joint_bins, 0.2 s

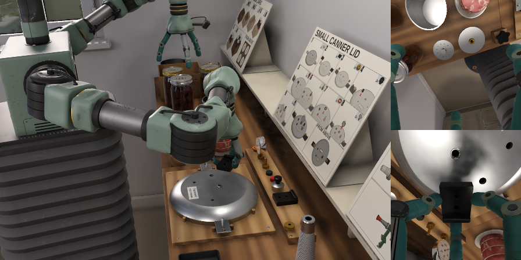R joints 79 45 -80 110 -135 109 104, 485 -205 87, 8 5 -100, -27 96 3, 42, tips 0 -30 146, 27 15 146, -23 14 146. L joints 114 36 -91 103 -110 122 -64, 459 161 299, 0 0 -100, 0 -100 0, 142, tips 0 82 147, 71 -41 147, -71 -41 147. Torso joints 405. Base. Camera 129 -1177 673, 24 87 -43, 96 -29 -5

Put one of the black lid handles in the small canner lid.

132 110 124 131 134 127 107 50 128 128 128 128 128 128 128 128 128 128 128 128 128 128 128 128 255 128 128 128 128 128 128 128 128 128 128 128 128 128
